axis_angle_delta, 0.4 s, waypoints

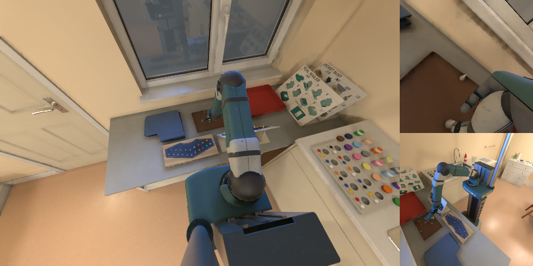R 618 -34 57, -1 0 -100, 100 -9 -1, 10, tips 15 29 125, 15 65 126, 6 43 74. Base. Camera 7 160 934, 50 -9 -86, -19 -98 0

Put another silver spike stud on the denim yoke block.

position: 0.2 -0.3 -4.0; rotation: -0.12 -0.85 -0.51 0.7; gripper: 1.0; thumb: 0.0 0.1 0.0; index: 0.0 -0.2 0.0; middle: 0.0 0.0 0.0
base: 0.0 0.0 0.0
